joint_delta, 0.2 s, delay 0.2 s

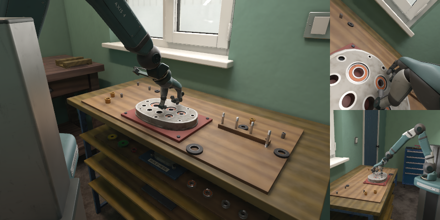R joints 62 15 125 3 0, 303 -428 58, 0 0 -100, 47 -88 0, 32, tips 16 14 108, 16 79 109, 6 44 74. Torso joints 552. Base. Camera -421 -224 385, 88 -22 -41, -24 -97 1

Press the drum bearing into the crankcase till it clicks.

R529433545521500501t500500500i500500500m500500500 B500500500
